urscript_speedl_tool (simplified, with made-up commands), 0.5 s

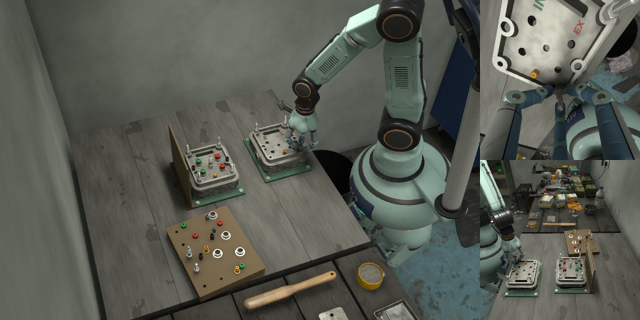R 203 1192 1196, 0 100 0, 95 0 31, 25, tips 0 -20 146, 18 10 147, -18 10 147. Base. Camera 1287, 0 73 69, 100 -1 0

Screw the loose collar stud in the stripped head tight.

speedl(in_tool([0.001, -0.001, 0.000, 0.00, -0.01, -1.93]), a=5)
rq_move(210)
set_thumb([0.000, 0.000, 0.000])
set_index([0.000, 0.000, 0.000])
set_middle([0.000, 0.000, 0.000])
set_base([0.000, 0.000, 0.000])
